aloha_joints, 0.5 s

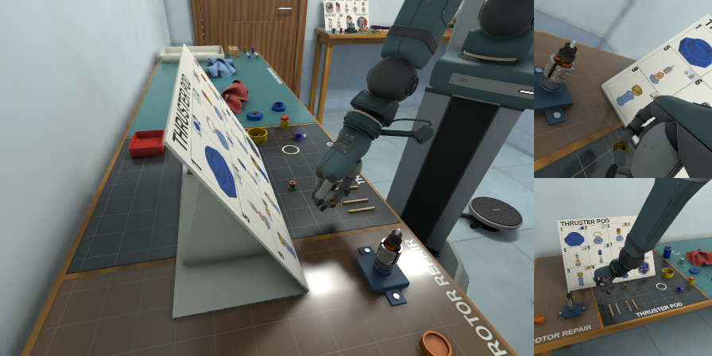R joints 13 45 108 -13 0, 640 -114 39, 7 -1 -100, 97 -22 7, 4, tips 18 33 106, 18 60 108, 6 44 63. Torso joints 660. Base. Camera 1003 28 370, -63 -50 -59, -63 77 2
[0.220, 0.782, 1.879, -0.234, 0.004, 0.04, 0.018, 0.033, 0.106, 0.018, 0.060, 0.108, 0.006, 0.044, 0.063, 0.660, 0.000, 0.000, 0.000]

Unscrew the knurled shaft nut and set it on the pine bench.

[0.222, 0.881, 1.850, -0.307, 0.001, 0.00, 0.018, 0.038, 0.103, 0.019, 0.054, 0.106, 0.007, 0.044, 0.063, 0.660, 0.000, 0.000, 0.000]
